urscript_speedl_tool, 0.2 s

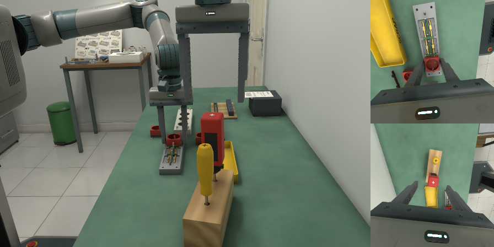R 49 174 584, 0 100 0, -96 0 27, 94. L -52 407 888, 0 100 0, -100 0 5, 54. Base. Camera 443, -2 37 93, 100 4 0

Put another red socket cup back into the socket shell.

speedl(in_tool([0.000, 0.000, 0.000, 0.00, 0.00, 0.00]), a=5) # right
rq_move(67) # right
speedl(in_tool([0.001, -0.001, -0.083, 0.00, 0.00, 0.00]), a=5) # left
rq_move(147) # left
set_base([0.000, 0.000, 0.00])
